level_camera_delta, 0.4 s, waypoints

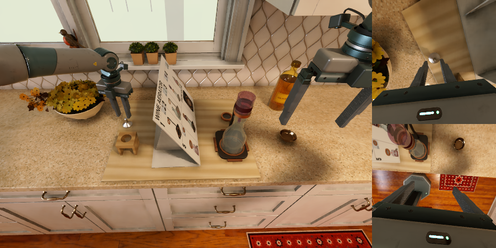R 312 302 306, 0 100 0, 100 0 -6, 128. L -286 544 588, 0 100 -1, 97 0 -23, 40. Base. Camera 626, 0 72 69, 100 0 0

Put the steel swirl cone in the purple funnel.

R500500500500500500500 L502532501 B500500500
